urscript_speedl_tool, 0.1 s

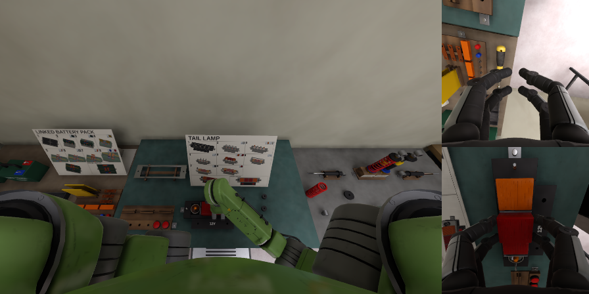R -10 749 152, 0 100 0, 1 0 -100, 53, tips 19 -35 146, 18 35 146, -18 34 146, -18 -35 146. L -587 693 -10, -15 99 0, 14 3 -99, 10, tips 18 13 146, 18 -13 146, -18 -13 146, -18 13 146. Base. Head 0 57. Camera 817, 0 84 55, 100 0 0

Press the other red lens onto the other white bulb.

speedl(in_tool([0.001, 0.000, 0.020, 0.00, 0.00, 0.00]), a=5) # right
rq_move(177) # right
set_thumb([0.000, 0.000, 0.000]) # right
set_index([0.000, 0.000, 0.000]) # right
set_middle([0.000, 0.000, 0.000]) # right
set_ring([0.000, 0.000, 0.000]) # right
speedl(in_tool([0.000, 0.000, 0.000, 0.00, 0.00, 0.00]), a=5) # left
rq_move(234) # left
set_thumb([0.000, 0.000, 0.000]) # left
set_index([0.000, 0.000, 0.000]) # left
set_middle([0.000, 0.000, 0.000]) # left
set_ring([0.000, 0.000, 0.000]) # left
set_base([0.000, 0.000, 0.00])
set_head([0.00, 0.00])
